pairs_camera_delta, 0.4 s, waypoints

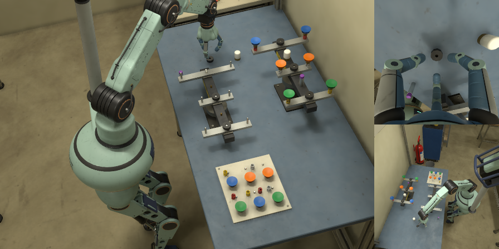R 101 -339 2221, 9 62 78, 70 51 -50, 52, tips 0 -34 146, 29 17 147, -30 17 147. Base. Camera 1597, -9 -62 -78

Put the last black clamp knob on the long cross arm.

position x=+4 y=+29 z=+37 rotation rx=-0.2 ry=-2.3 rz=-3.2 grip=+1 thumb thumb_x=+0 thumb_y=+0 thumb_z=+0 index index_x=+0 index_y=+0 index_z=+0 middle middle_x=+0 middle_y=+0 middle_z=+0 | base forward=+0 left=+0 turn_left=+0.0
